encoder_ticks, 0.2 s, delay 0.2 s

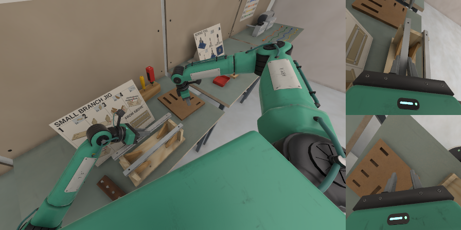R joints 94 49 -114 98 82 -87 -19, 568 -358 129, -11 -32 -94, -94 35 0, 38. L joints 26 24 -44 121 -120 70 -3, 450 -40 156, 10 -78 -62, -91 -32 26, 20. Torso joints 674. Base. Camera 124 -34 677, 55 -27 -79, -43 -90 0
3115,2602,748,3167,2982,1059,1834,38,2339,2324,1546,3428,677,2843,2011,20,674,0,0,2048

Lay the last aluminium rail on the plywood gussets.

3114,2602,748,3167,2982,1059,1834,38,2333,2326,1544,3421,677,2835,2001,0,674,0,0,2048
